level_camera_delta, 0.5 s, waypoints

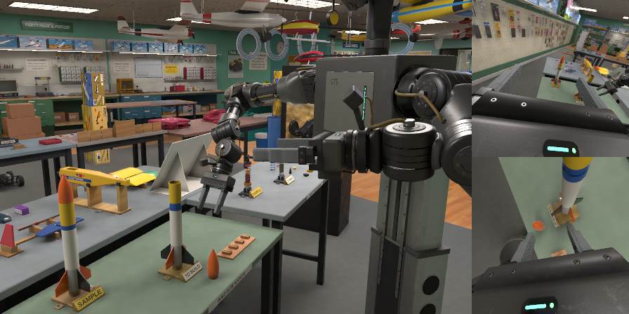R -90 457 1259, -32 85 -42, -79 1 61, 64. L 63 131 650, -91 7 40, 41 4 91, 110. Base. Camera 668, 0 22 98, 100 0 0

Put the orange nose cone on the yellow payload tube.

R536602470465466521500 L500500500 B500500500
